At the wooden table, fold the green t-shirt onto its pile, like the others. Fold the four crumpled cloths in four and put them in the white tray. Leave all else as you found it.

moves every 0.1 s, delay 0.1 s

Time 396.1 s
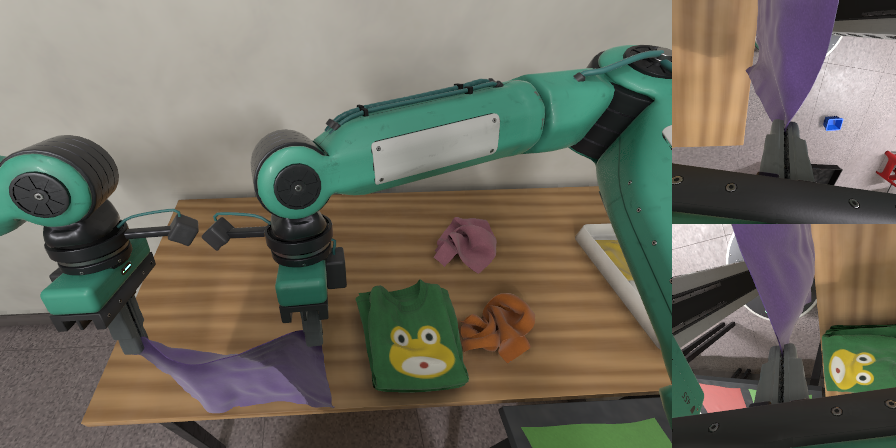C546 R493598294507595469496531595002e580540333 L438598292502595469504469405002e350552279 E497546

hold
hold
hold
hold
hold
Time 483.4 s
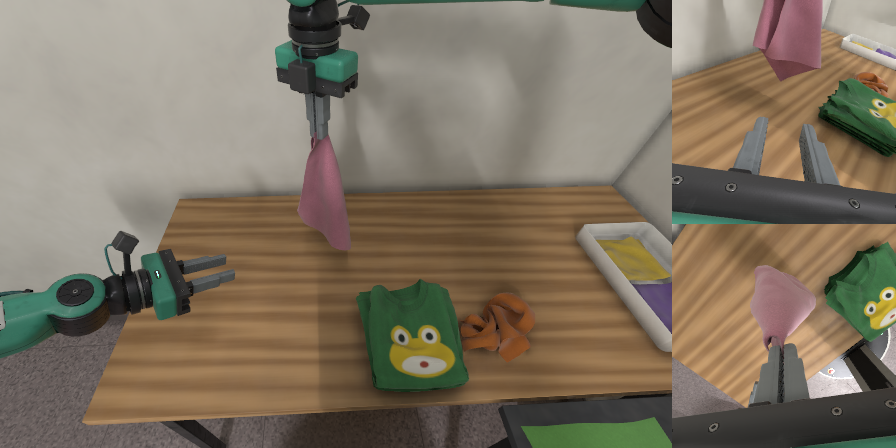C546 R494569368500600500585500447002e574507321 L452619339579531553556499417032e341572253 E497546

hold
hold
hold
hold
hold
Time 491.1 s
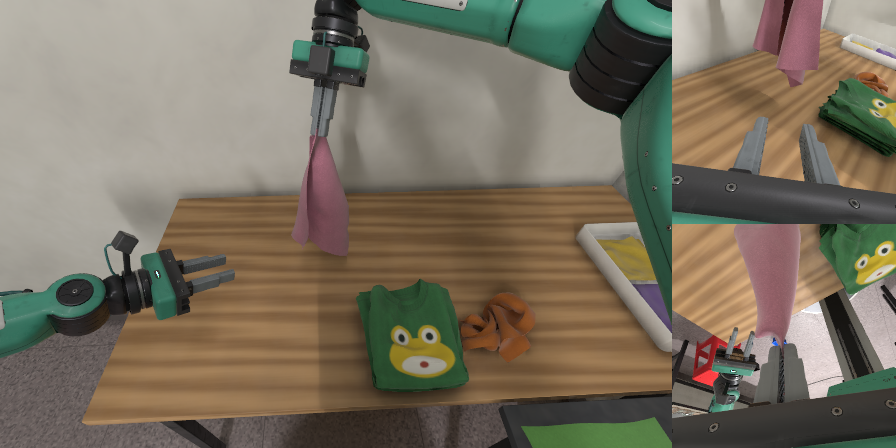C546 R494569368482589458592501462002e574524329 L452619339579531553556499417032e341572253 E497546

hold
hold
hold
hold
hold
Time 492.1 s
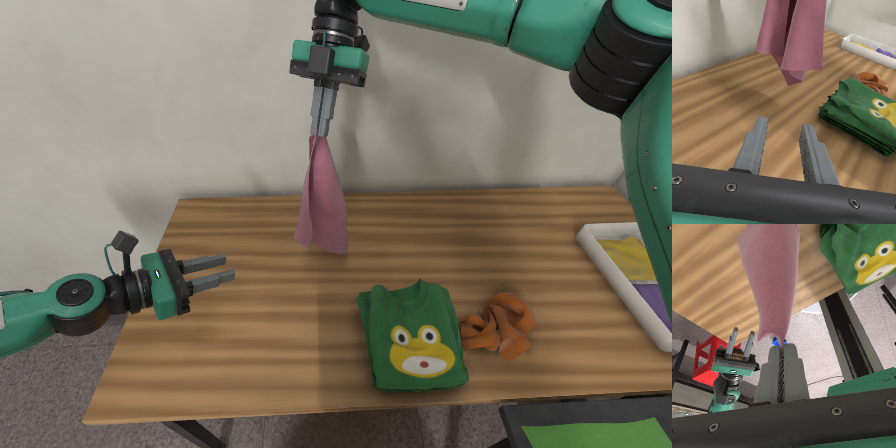C546 R494569368482589458592501462002e574524329 L452619339579531553556499417032e341572253 E497546

hold
hold
hold
hold
hold
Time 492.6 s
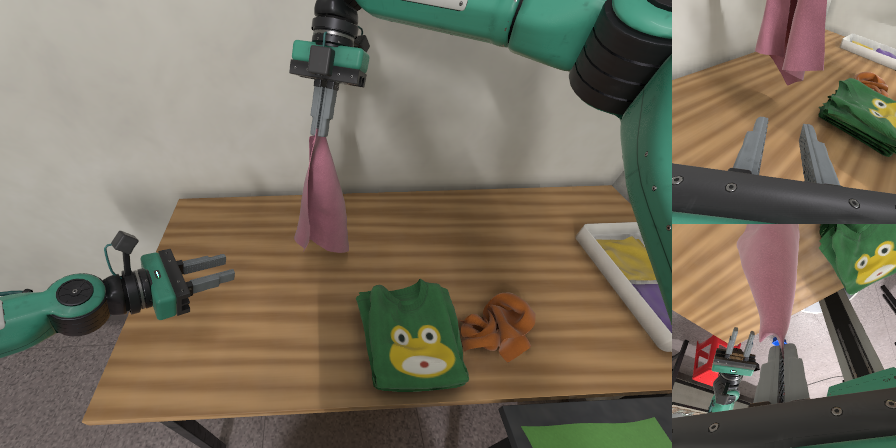C546 R494569368482589458592501462002e574524329 L452619339579531553556499417032e341572253 E497546

hold
hold
hold
hold
hold
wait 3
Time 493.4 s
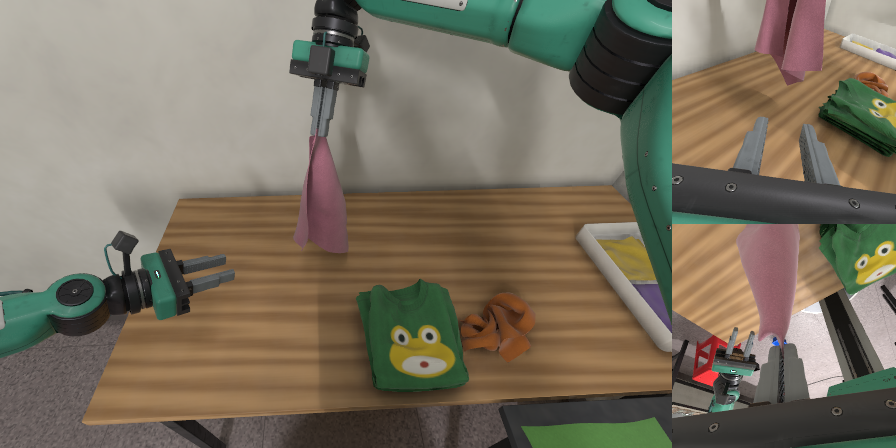C546 R494569368482589458592501462002e574524329 L452619339579531553556499417032e341572253 E497546

hold
hold
hold
hold
hold
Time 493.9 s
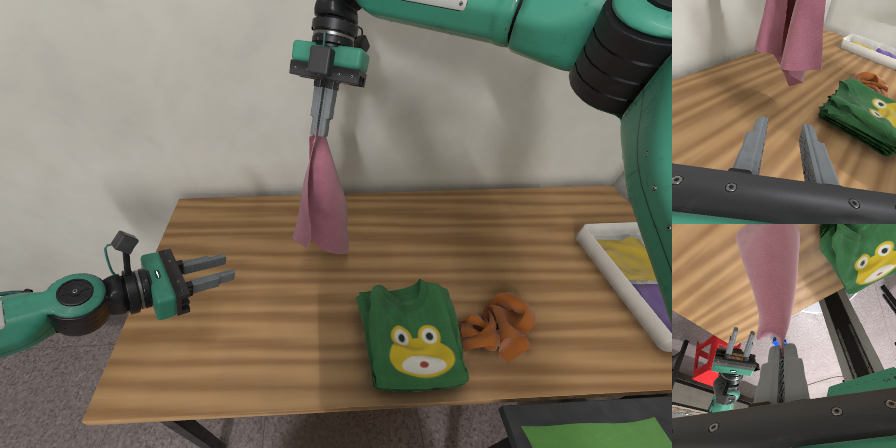C546 R494569368482589458592501462002e574524329 L452619339579531553556499417032e341572253 E497546

hold
hold
hold
hold
hold
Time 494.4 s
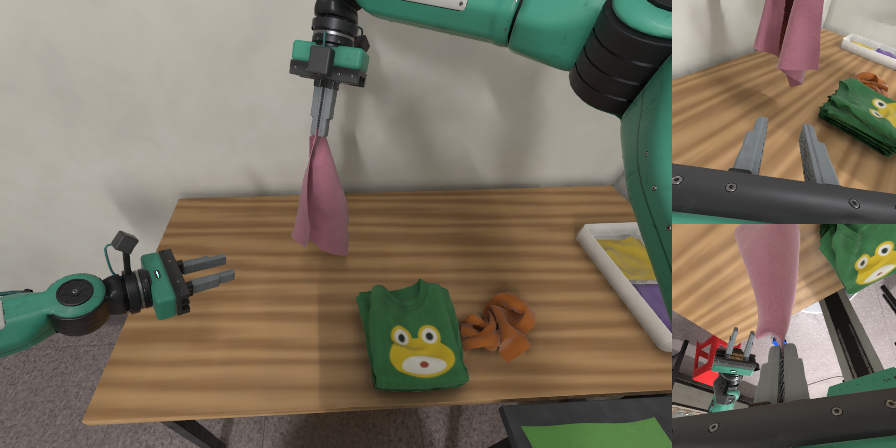C546 R494569368482589458592501462002e574524329 L452619339579531553556499417032e341572253 E497546

hold
hold
hold
L504499498502496498500
L509499498504492496503
L515499496505490495500
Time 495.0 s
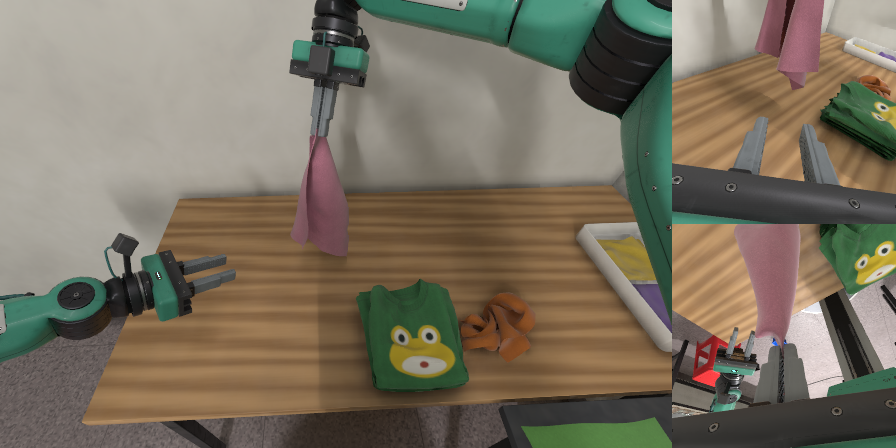C546 R494569368482589458592501462002e574524329 L453619338577527558560500420035e341575252 E497546

L520498496506490496500
L524498495505491496500
L526498495505491495500
L528499495505490495500
L528499495505490495503
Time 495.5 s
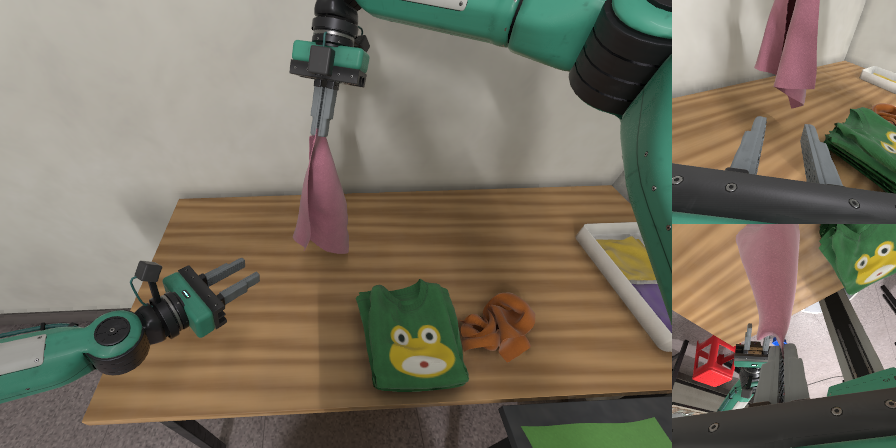C546 R494569368482589458592501462002e574524329 L465619336567515573573500432035e346587260 E497546

L526498496505491496500
L523497498505490496500
L520497499503487499500
L518498499502485502500
L516498500501484504500
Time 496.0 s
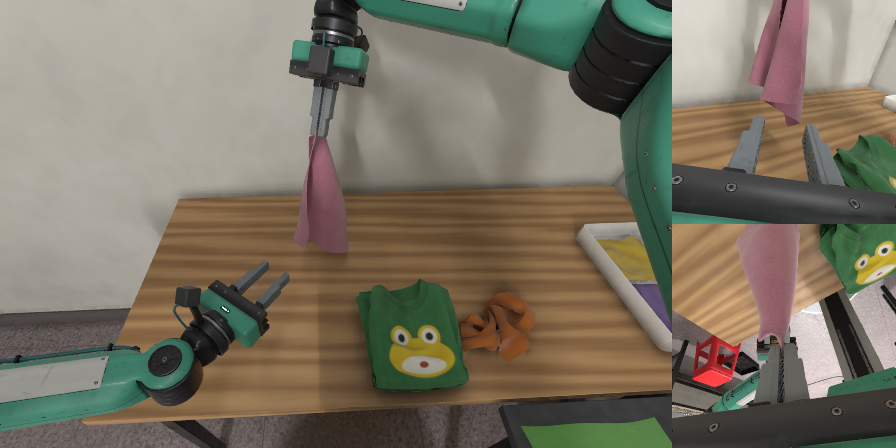C546 R494569368482589458592500462002e573524329 L476618336551507586586501449038e358603271 E497546

L515498500501484505500
L515497501501484505500
L514496501501483505500
L512496501501483505500
L511496501501484504500
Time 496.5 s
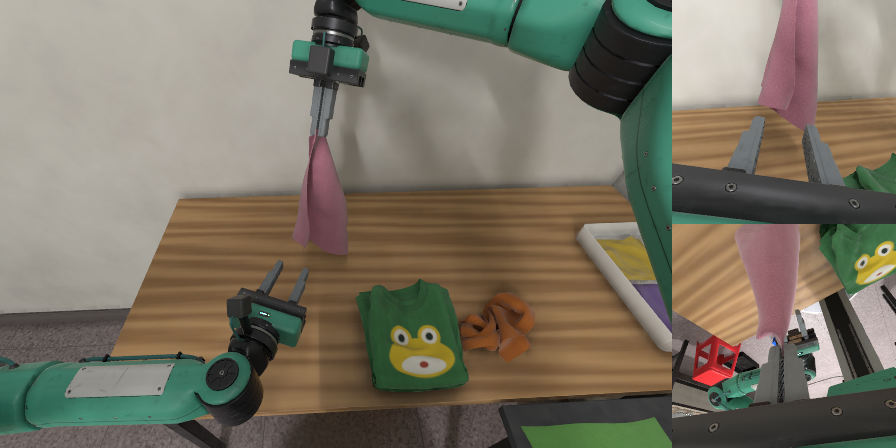C546 R494569368482589458592501462002e573524329 L482617337523509597597510476038e378620282 E497546

L509495502498486505500
L508495503495487506500
L507494504493488506500
L507493504493489506500e538515509
L506494503493489507500e538519501
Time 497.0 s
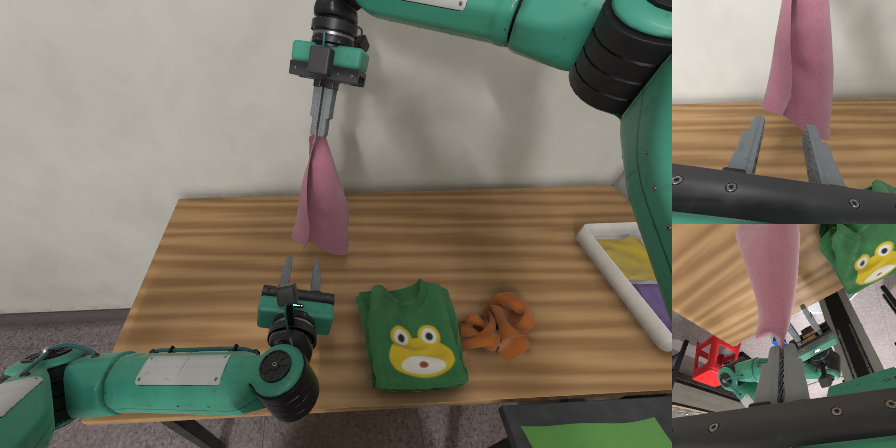C546 R494569368482589458592501462002e573524329 L486615339499518598598519498038e398629289 E497546

L504496501493490506500e536520496
L502497500496494504500e522512497
hold
L500499499500499500500
hold
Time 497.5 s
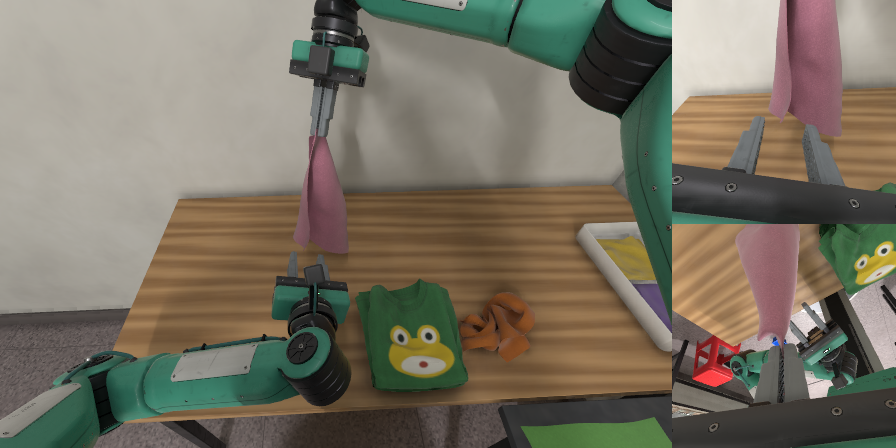C546 R494569368482589458592501462002e573524329 L487614340488524596597525506038e408635288 E497546

hold
L500499499
hold
L499499500
L498499500
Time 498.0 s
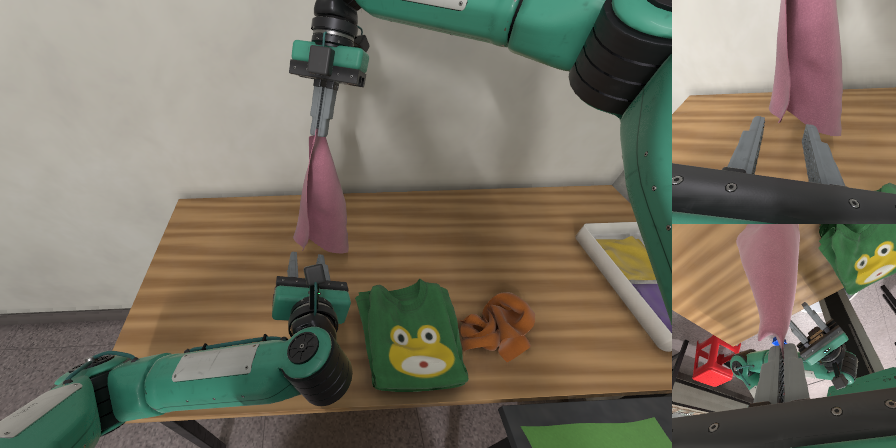C546 R494569368482589458592501462002e573524329 L487614340488524596597525506038e408635288 E497546

hold
L500499499
hold
hold
hold
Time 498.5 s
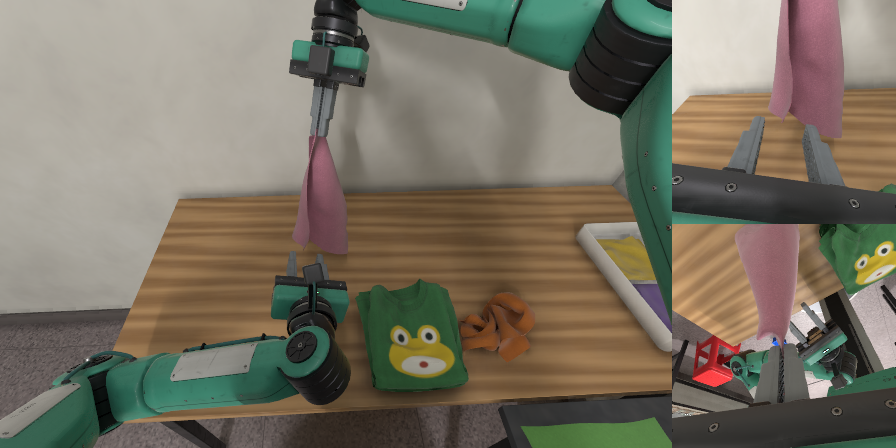C546 R494569368482589458592501462002e573524329 L487614340488524596597525506038e408635288 E497546

hold
hold
hold
hold
hold
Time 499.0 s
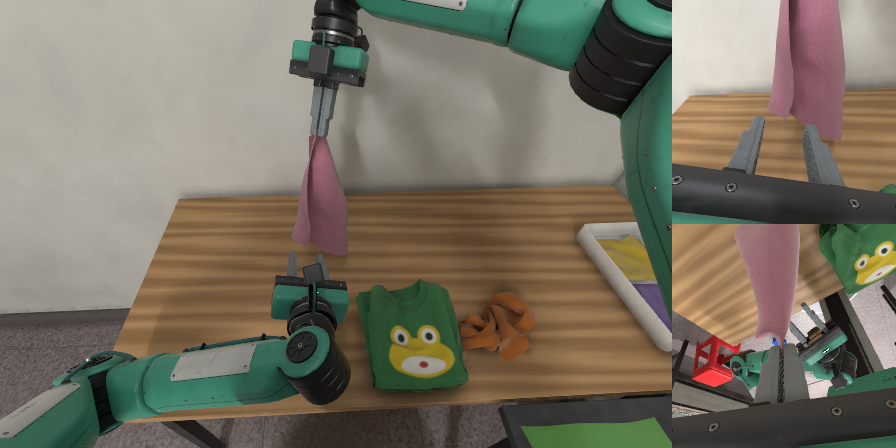C546 R494569368482589458592501462002e573524329 L487614340488524596597525506038e408635288 E497546

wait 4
L500500501e499502496
L500501504e500505493
L499502508e501508489
L499502512500500500497e502511486
L499503515e504512484
L498504516e504510486
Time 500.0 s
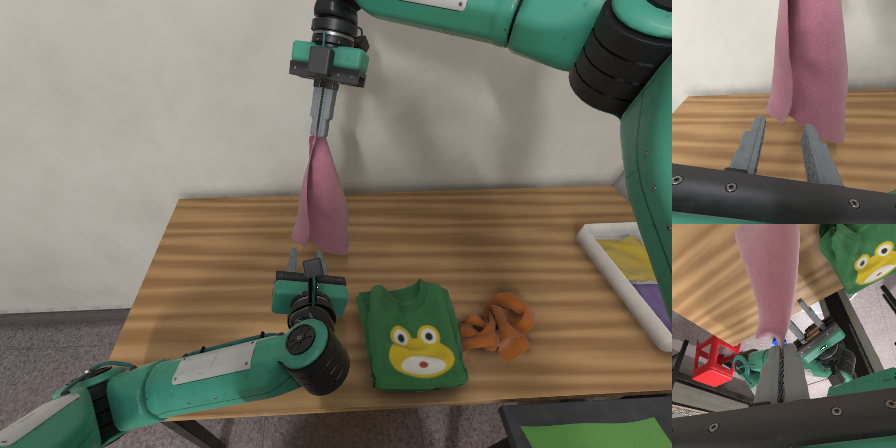C546 R494570368482589458592501462002e573524329 L486615344488525596597525506035e409639282 E497546

L498504515e501505493
L498503513
L499501510
L499501506
L500500502
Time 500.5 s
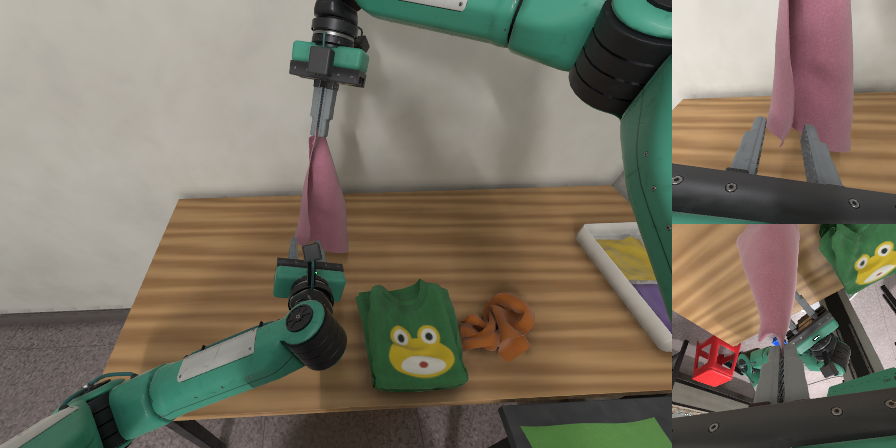C546 R494570368482589458592501462002e573524329 L486617352488525596597525506035e409640281 E497546

hold
L500499499
hold
L500499499500500500491
hold
L500499499
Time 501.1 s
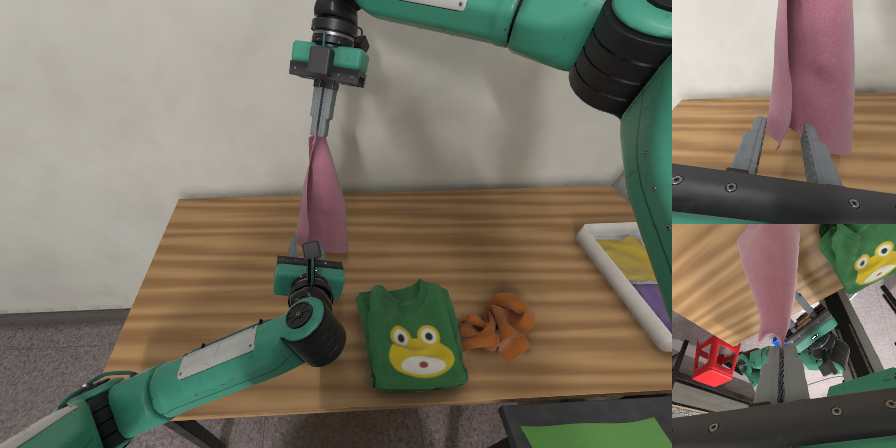C546 R494570368482589458592501462002e573524329 L485617352488525596597525506026e409640281 E497546

hold
L500499499500500500491
hold
L500499499500500500492
hold
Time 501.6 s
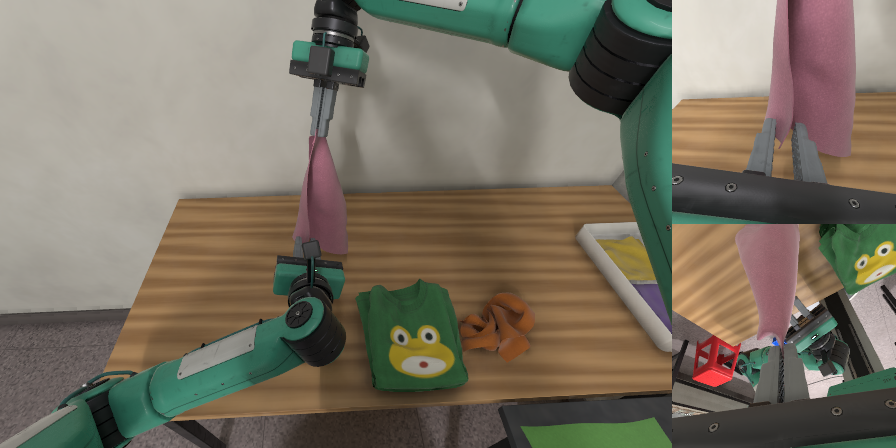C546 R494570368482589458592501462002e573524329 L485617352488525596597525506008e409640281 E497546

L500499499500500500495
hold
hold
hold
hold
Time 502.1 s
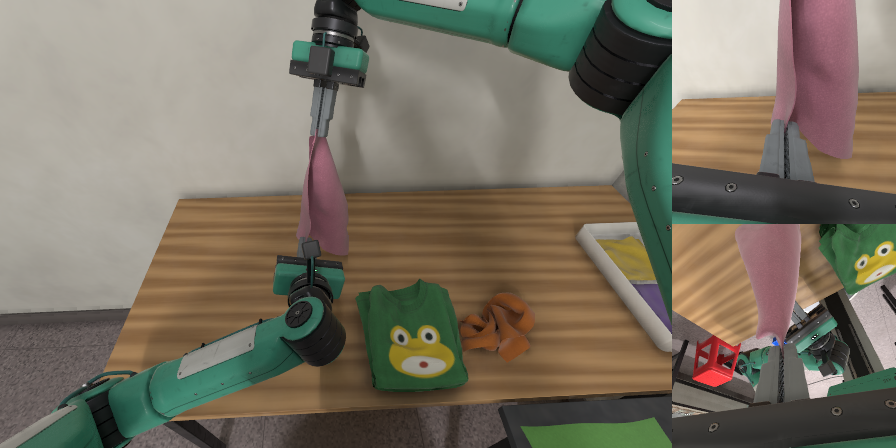C546 R494570368482589458592501462002e573524329 L485617352488525596597525506002e409640281 E497546

hold
hold
hold
L501500498
hold
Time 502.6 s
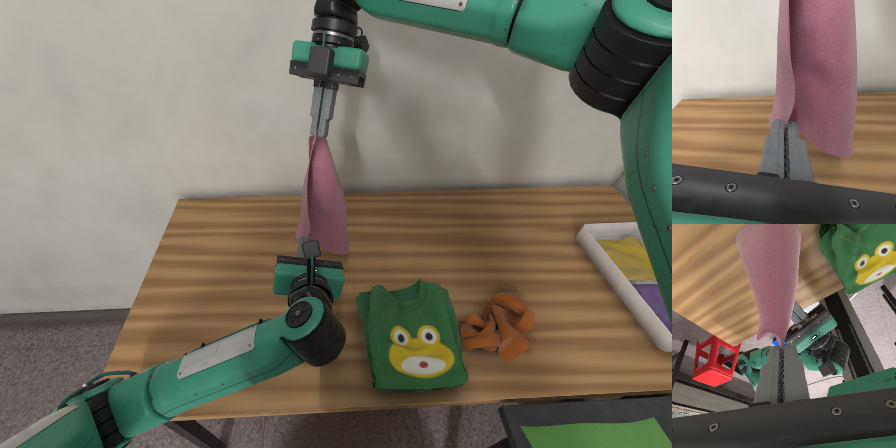C546 R494570368482589458592501462002e573524329 L485617352488525596597525506002e409640281 E497546

hold
hold
hold
hold
hold
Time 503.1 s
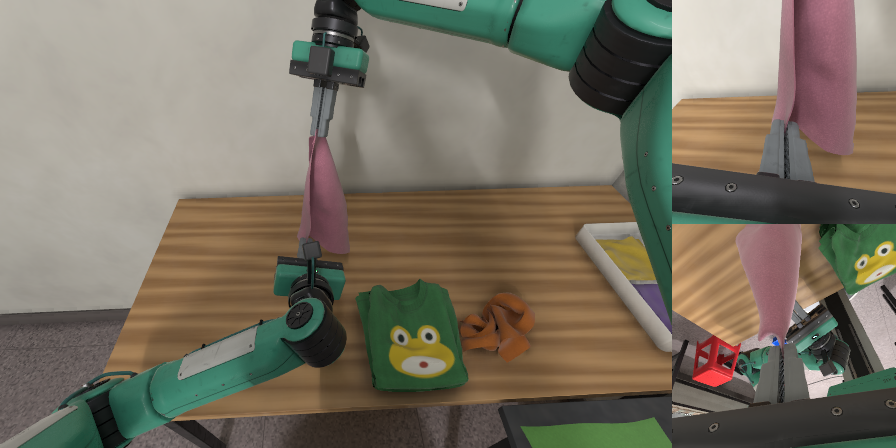C546 R494570368482589458592501462002e573524329 L486617352488525596597525506002e409640281 E497546

hold
hold
hold
hold
hold
hold
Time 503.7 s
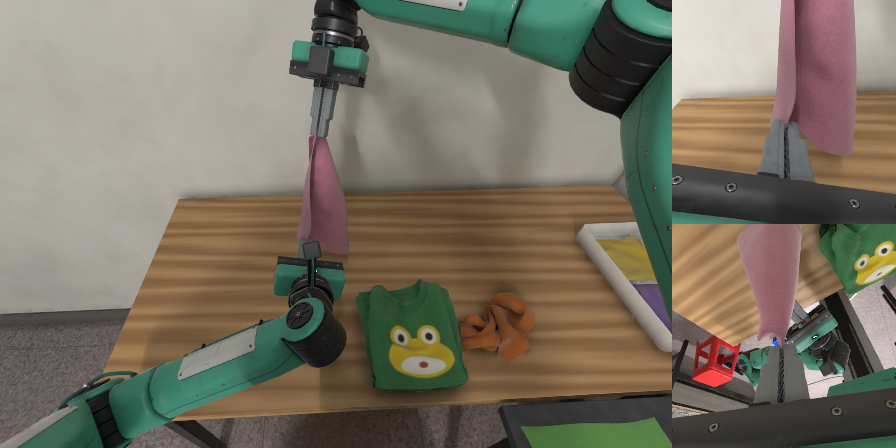C546 R494570368482589458592501462002e573524329 L486617352488525596597525506002e409640281 E497546

hold
R500499499502498500500 L499499500501507498500
R500500499503496499500 L498499500501514495500
R500500498504495499500 L496498499500517494500
R500501498504494499500 L495497499500517494500
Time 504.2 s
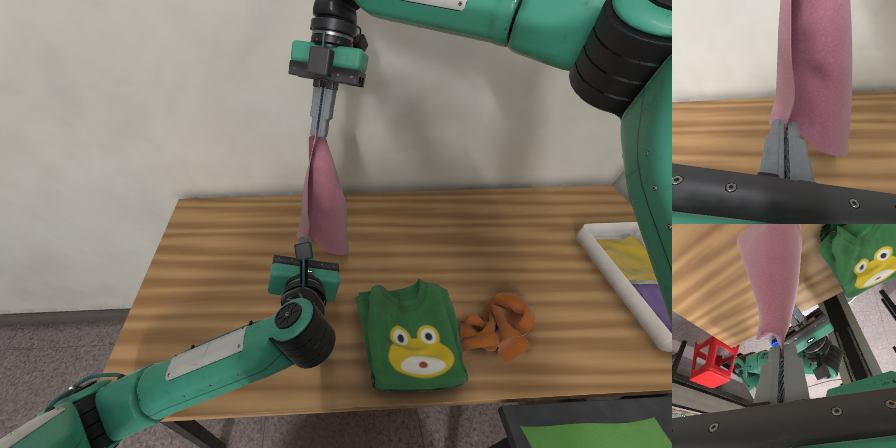C546 R494570368484590460594501465002e573524329 L485617352501524597598521494002e399638278 E497546

R501502498504494499500 L494496500501517494500
R502503498504495499500 L493497500501517494500
R502503498505495499500 L492496500501517494500e454470494
R502504498505495499500 L492494500501517494500e446446510
R502504498504495499500 L490494501500517495500e444427520
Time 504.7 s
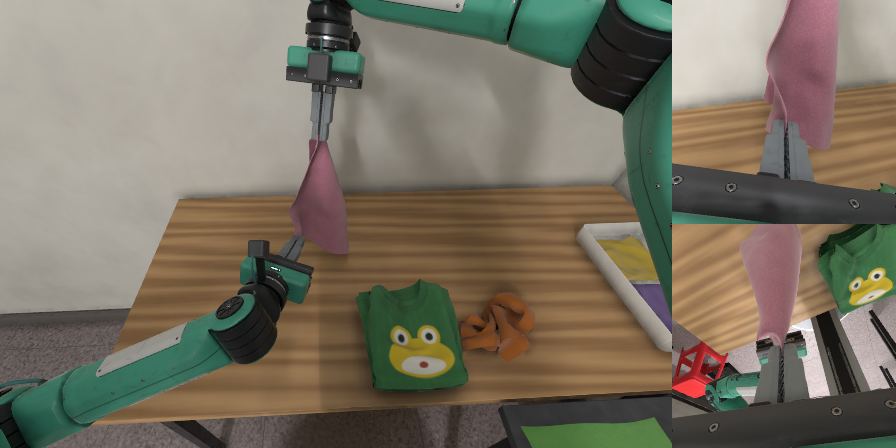C546 R494571368490593466597502475002e573522329 L482615352532521592593511465002e375622276 E497546

R502505498504495499500 L488495502500517495500e451432511
R502505498504495499500e498498499 L489496502500517494500e463451496
R502505497504495499500 L490495501500517494500e471462490
R502504497504495499500 L491493501500517494500e477468489
R503505498504494499500 L492494501500517495500e482473490
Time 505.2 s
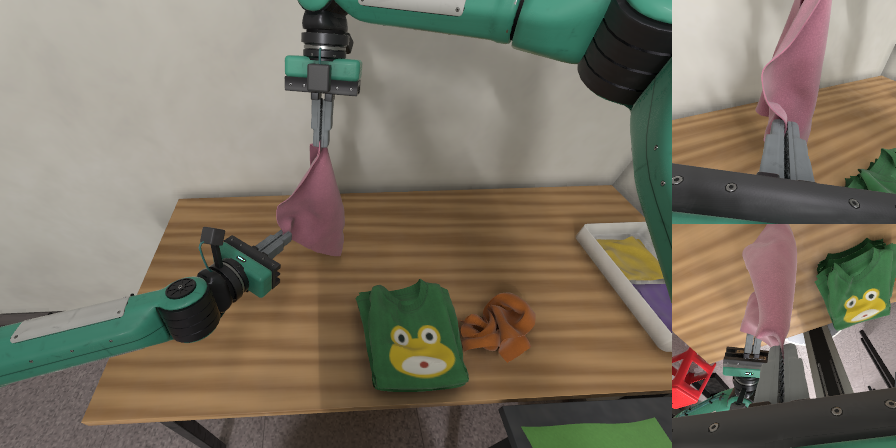C546 R495574367494596472599501483002e574521328 L477613353560516578579502439002e357597276 E497546

R503505498505492500500 L492494502499518499500e485467497
R503505498506490501500 L492494502498518504500e487459505
R503505497506488501500 L492492503498518506500e491455510
R504506497506488501500 L492491504498518506500
R504507497506488501500 L491490505497518506500
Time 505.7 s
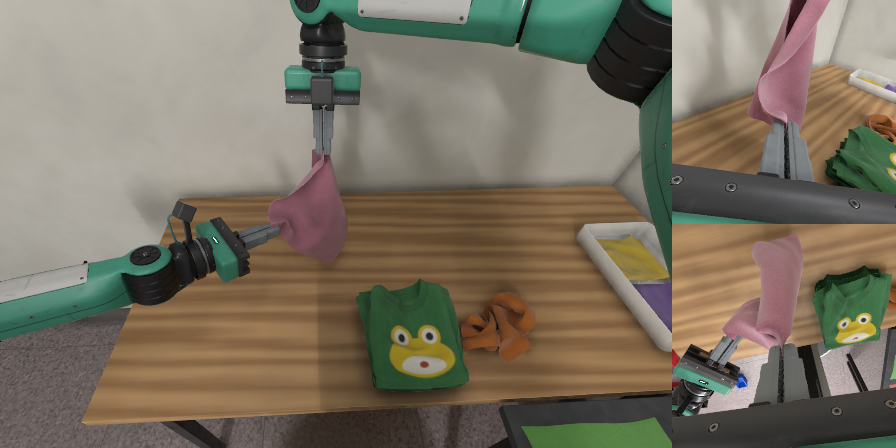C546 R496578366498598480600502501002e576520327 L472610355581520555556502417002e350577277 E497546

R504507497506488501500 L491489505497518506500e500471510
R504507497506488501500 L492489505498518506500e503482510
R504507497506488501500 L492490505498518506500e505491511
R503508496506488501500 L492488505497518505500e507496513
R503508496506488501500 L492489505497519506500e508500514
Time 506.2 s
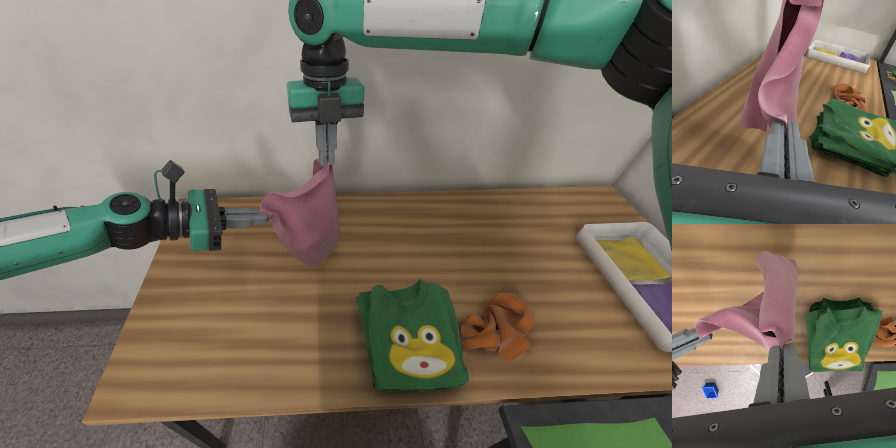C546 R497582365500600491597502522002e580521327 L467605358592531526526502404002e351567281 E497546

R503507497506489501500 L493489505498519506500e512502519
R503508497506489502500 L493489504498517506500e512503518
R501508496507490503500 L494488503498511510500e510494516
R500507496507491504500 L494488503499505515500e506483511
R500507495507493505500 L494487503500501518500e506476511
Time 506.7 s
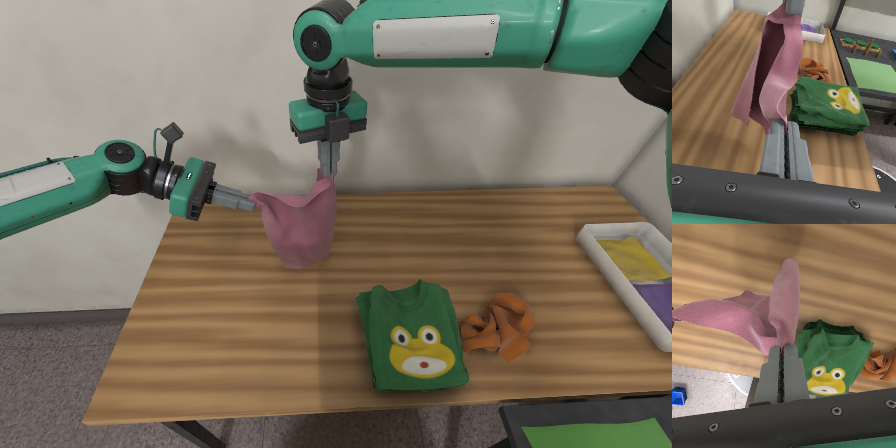C547 R497587364497600503591501541002e585522326 L463600361590544500500500400002e356564288 E497546

R499508495507493506500 L493487503501501518500e506473511
R498509496508493506500 L494487504501501518500e509469512
R496509497508492506500 L494486504501501518500e510471512
R496510496507493505500 L494486504500501518500e512474513
R495509496507493505500 L494485504500501518500e513472512
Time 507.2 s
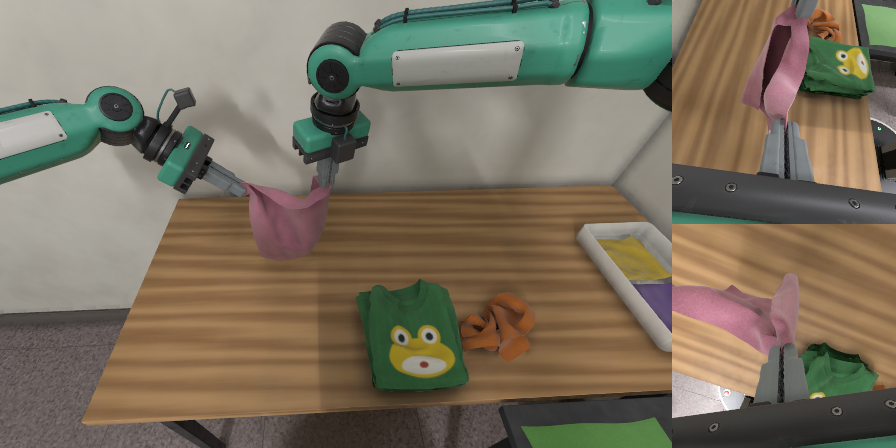C546 R496591363487598515585503553002e591524325 L458593363571571500498501400002e359550293 E497546

R494509495507493506500 L494486503500501518500
R494508495508492506500 L494486503501501518500
R494507495508492506500 L495486503501501518500
R493508495508493506500 L495486503501500518500
R493508495507493506500e504507501 L495486503501500518500
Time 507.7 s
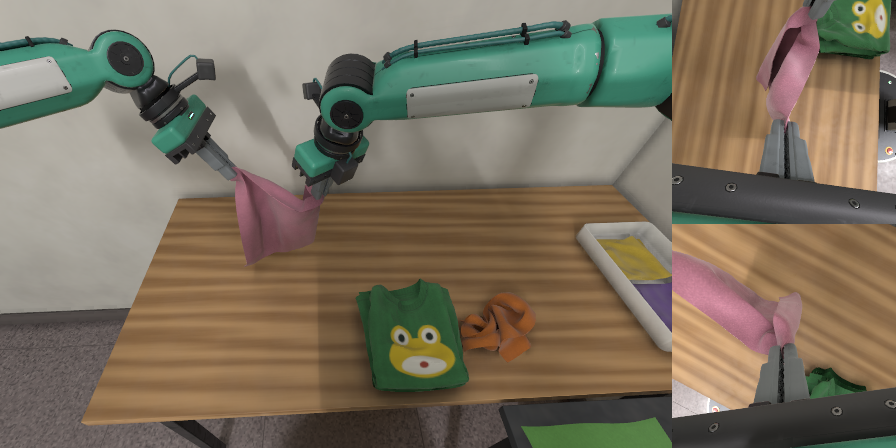C546 R492596361475593526576503564002e595528325 L455586365545589500496501400002e367536298 E497546

R493508495507493505500 L494487502500501518500
R493507495508493505500 L494487502500501518500
R492506495508493506500 L495488502501501518500e523477511
R492505495507495506500 L496489501501505516500e521479509
R491505494506498507500 L496489501502508514500
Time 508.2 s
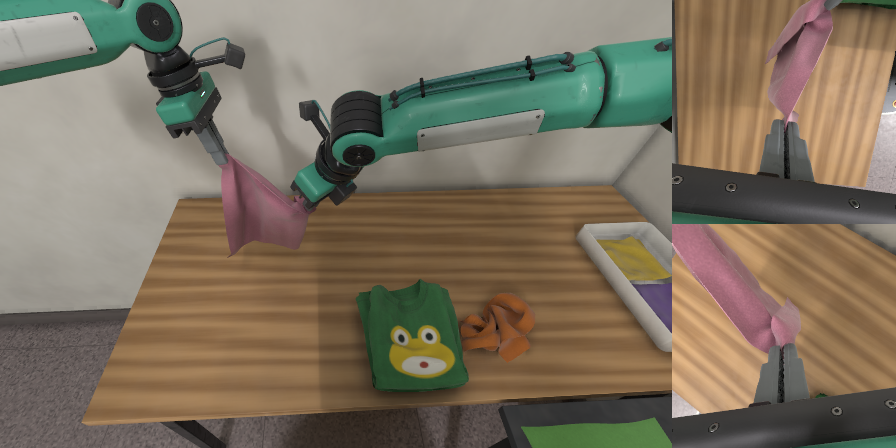C546 R488600359462586534568501573002e597531325 L452581367514599501494502400002e377524303 E497546

R489504492506500507500 L495489502502509512500
R487503492507500507500 L495489502502509512500
R486503491507500507500 L495489501503510512500
R486503492506500508500 L496489501503510513500
R485504492506500508500e496516505 L496490501503509513500
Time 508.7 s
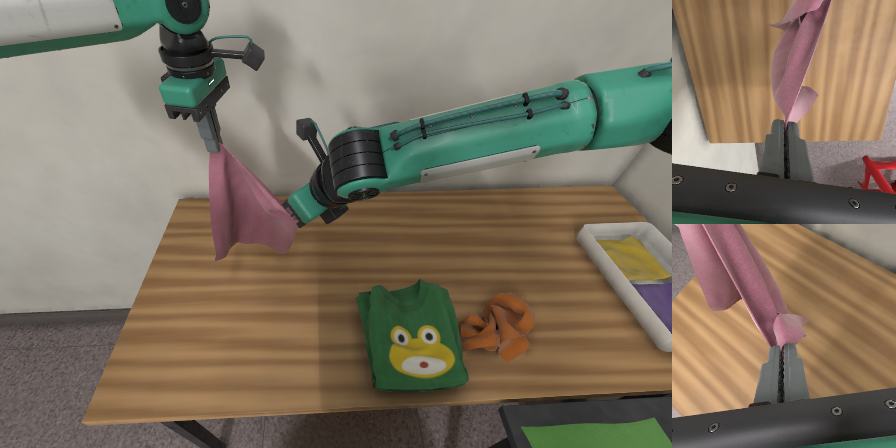C546 R481603355452576543567500574002e597538327 L449576369493600505477503403002e383518305 E497546

R485504493507500507500 L496491501502509513500
R485504494507500507500 L496493500502509512500
R484504496506500507500 L495493500503510512500e512489502
R483505497506500507500 L495495499504511512500e508489499
R481506498507500507500 L495496498506511511500
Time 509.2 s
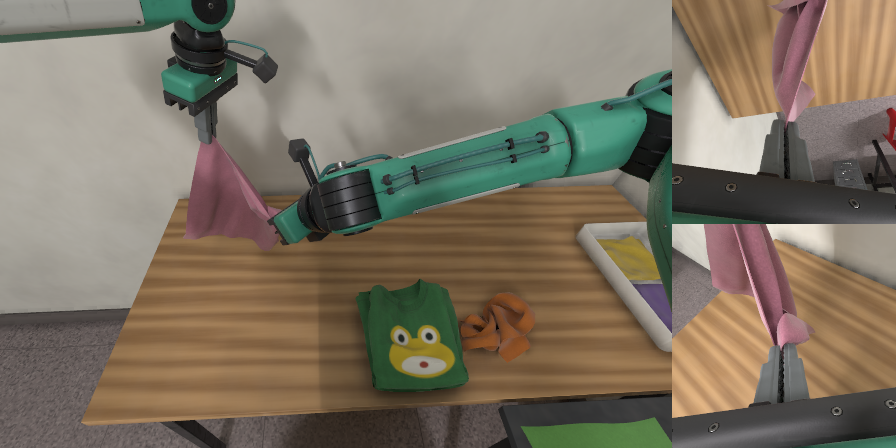C546 R473605353443564551567501574002e593549330 L446572370472595512461500408002e389512305 E497546

R479507499507500508500 L495497498507512510500
R478507501507500508500 L495497499506512510500
R479506502507500507500 L495497499506512510500
R481505502507500507500e488527502 L496497499507512510500
R485504501506500507500e490526500 L497497498507512510500
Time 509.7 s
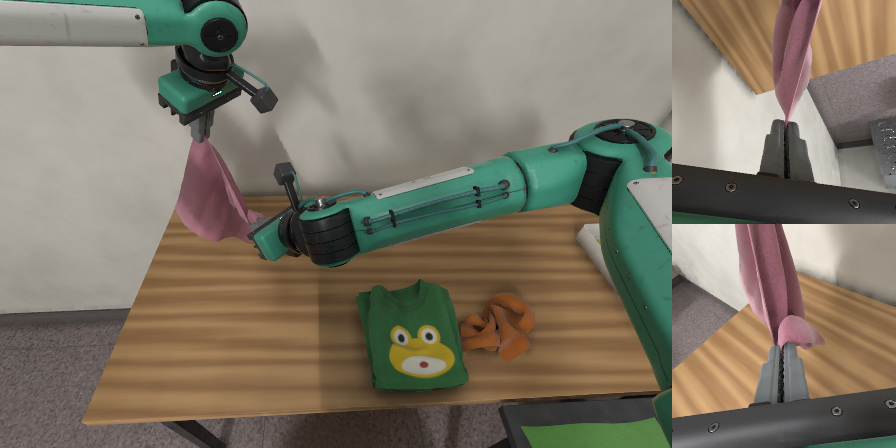C546 R462609354436550558567500574002e587565332 L444571369460586531442502419002e388509303 E497546

R489503500506500507510e496523499 L498498498506511510500
R495502500505500505508e499518498
R498501500503500503512 L501499499501502502500
hold
R500499500501500501518
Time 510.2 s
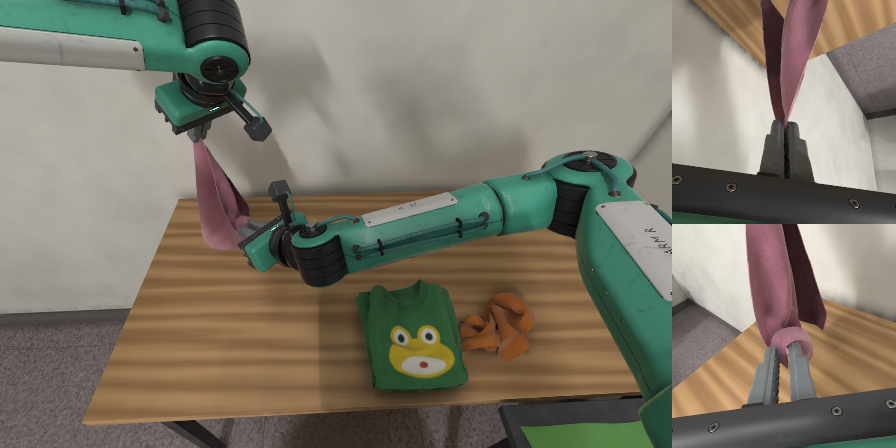C546 R457611355432539562567501574020e585573332 L443571370455579542432500427002e388507302 E497546

R500499500501500501500
R501500499501500501500
R504501496501500502500
R508502493502500502500
R513503488
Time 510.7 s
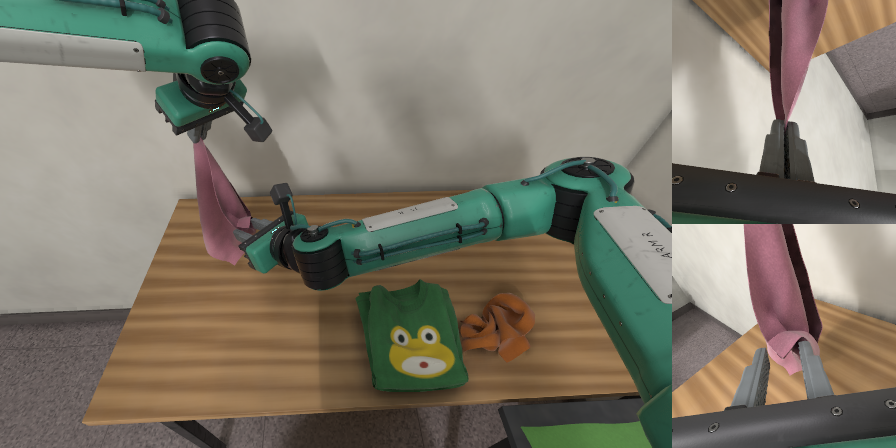C546 R458612355431536563567501574030e587576331 L443571369455579542432500427002e388507302 E497546

R517504483501500501500
R521505480501500502500
R521504481e520511491
R514503487501500501500e513504495
hold
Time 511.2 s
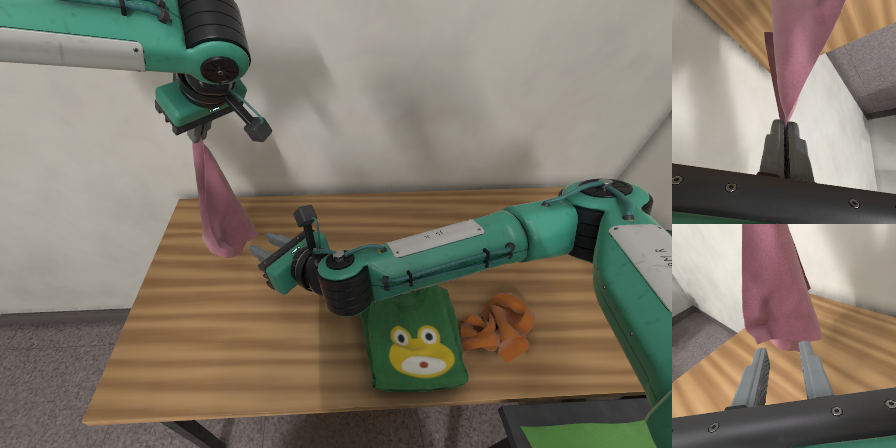C546 R467614346430534563567501574030e596581327 L443571369455579541432500427002e388507302 E497546

hold
hold
hold
hold
hold
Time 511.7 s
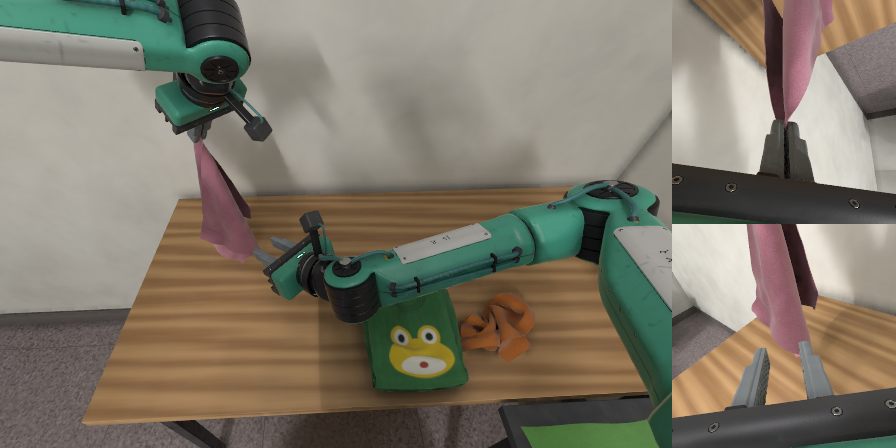C546 R468614346430533563567501574030e596581327 L443571369455579541432500427002e388507302 E497546

hold
hold
hold
hold
R509501492501500501503
